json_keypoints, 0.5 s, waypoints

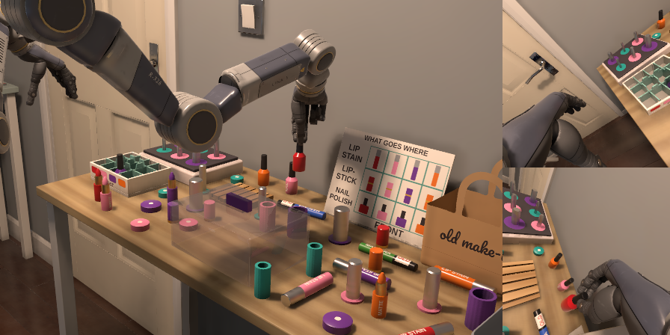R 666 -196 157, 1 0 -100, 76 65 0, 7, tips 15 36 124, 24 58 126, 6 57 126, -10 41 58, -22 41 53. L 382 378 192, 0 0 -100, -100 0 0, 96, tips 15 12 123, 21 -106 124, 4 -106 125, -13 -107 122, -28 -104 102. Base. Camera -341 -1016 539, 68 65 -33, 70 -72 2
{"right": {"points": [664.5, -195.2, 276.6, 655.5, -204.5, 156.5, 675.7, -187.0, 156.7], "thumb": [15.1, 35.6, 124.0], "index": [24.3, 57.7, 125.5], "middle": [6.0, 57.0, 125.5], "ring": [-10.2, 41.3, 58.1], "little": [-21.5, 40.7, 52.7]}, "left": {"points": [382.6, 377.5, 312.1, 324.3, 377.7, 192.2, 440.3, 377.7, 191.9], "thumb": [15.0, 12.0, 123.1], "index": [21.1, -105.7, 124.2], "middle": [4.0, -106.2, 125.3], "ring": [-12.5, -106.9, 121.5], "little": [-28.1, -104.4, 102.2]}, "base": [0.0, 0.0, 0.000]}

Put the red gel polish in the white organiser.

{"right": {"points": [569.8, -26.0, 307.9, 563.8, -31.9, 187.7, 578.0, -17.8, 188.0], "thumb": [16.0, 41.6, 122.4], "index": [22.7, 54.9, 124.7], "middle": [5.9, 53.7, 124.2], "ring": [-9.6, 41.0, 58.6], "little": [-20.6, 39.9, 53.1]}, "left": {"points": [382.4, 378.5, 311.8, 324.1, 378.6, 191.9, 440.1, 378.6, 191.7]}}
